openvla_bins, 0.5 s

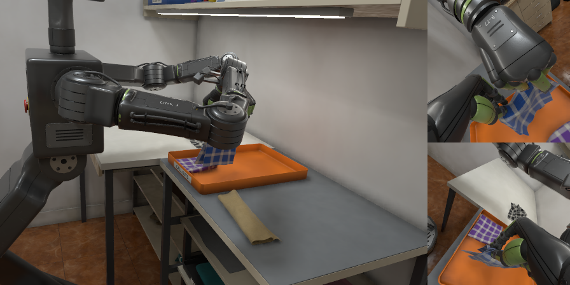R -12 -55 1204, -7 95 31, -41 -31 86, 0, tips 14 34 125, 24 47 124, 8 50 125, -10 43 56, -22 42 51. L 76 -60 1250, -7 95 30, -42 -30 86, 0, tips 17 -35 125, 25 -48 125, 3 -47 125, -10 -43 56, -22 -42 51. Base. Camera 1318, 7 -95 -30

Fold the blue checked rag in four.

127 127 128 128 128 128 0 128 128 128 128 128 128 128 128 128 128 128 128 128 128 128 127 127 128 128 128 128 0 128 128 128 128 128 128 128 128 128 128 128 128 128 128 128 89 182 127
